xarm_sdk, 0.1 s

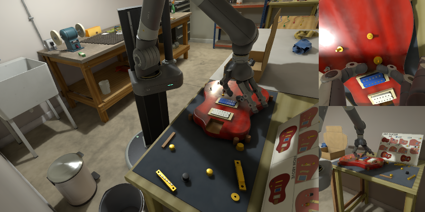R 405 325 917, 1 0 -100, 96 29 1, 22, tips 0 -24 158, 30 125 157, 0 22 160, -30 125 157. Base. Camera 995 -121 1386, -81 13 -58, 24 96 -11
arm.set_servo_cartesian([405.5, 324.7, 916.6, 179.7, 0.0, 106.7])
arm.set_gripper_position(125)
arm.move_thumb(0.0, -23.8, 157.6)
arm.move_index(30.3, 124.6, 157.0)
arm.move_middle(0.0, 22.0, 159.9)
arm.move_ring(-30.3, 124.8, 156.7)
base.move(0.0, 0.0, 0.0)

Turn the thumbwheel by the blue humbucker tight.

arm.set_servo_cartesian([419.7, 341.4, 914.6, 180.0, 0.2, 107.0])
arm.set_gripper_position(118)
arm.move_thumb(0.0, -24.2, 157.8)
arm.move_middle(0.0, 20.3, 159.5)
arm.move_ring(-30.3, 124.3, 157.4)
